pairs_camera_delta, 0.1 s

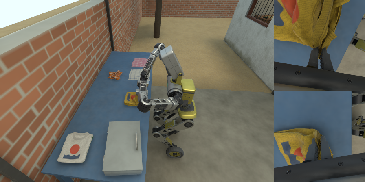R 51 -1 1458, -9 75 65, 99 14 -3, 9. L 38 89 1352, -9 75 65, 99 15 -3, 7. Base. Camera 1013, -1 -76 -65

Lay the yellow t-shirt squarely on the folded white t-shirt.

R: position x=-2 y=-10 z=-8 rotation rx=+0.0 ry=+0.1 rz=+0.0 grip=-4 | L: position x=-2 y=-10 z=-8 rotation rx=+0.0 ry=+0.1 rz=+0.0 grip=-3 | base forward=+0 left=+0 turn_left=+0.0
